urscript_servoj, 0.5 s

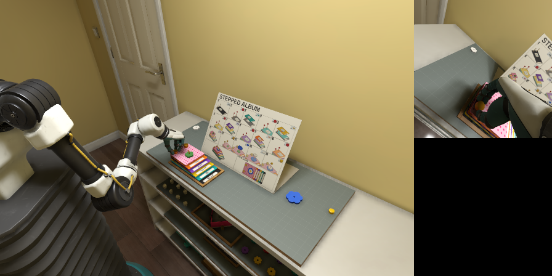R joints -1 17 106 -5 -74 39, 429 -369 885, 0 0 -100, 83 -55 0, 18, tips 12 29 124, 25 61 125, 6 62 125, -11 43 56, -22 42 51. Torso joints 440. Base. Camera -468 -675 1558, 82 14 -56, 11 -99 -8
servoj([-0.0239, 0.3045, 1.8422, -0.0853, -1.2897, 0.6804])
rq_move(208)
set_thumb([0.012, 0.029, 0.124])
set_index([0.025, 0.061, 0.125])
set_middle([0.006, 0.062, 0.125])
set_ring([-0.011, 0.043, 0.056])
set_little([-0.022, 0.042, 0.051])
set_torso([0.440])
set_base([0.000, 0.000, 0.0000])

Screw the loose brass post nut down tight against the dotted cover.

servoj([-0.0626, 0.6688, 1.8322, 0.8007, -1.0834, -0.2127])
rq_move(181)
set_thumb([0.014, 0.025, 0.124])
set_index([0.024, 0.068, 0.125])
set_middle([0.006, 0.068, 0.125])
set_ring([-0.010, 0.042, 0.063])
set_little([-0.022, 0.039, 0.057])
set_base([0.000, 0.000, 0.0001])
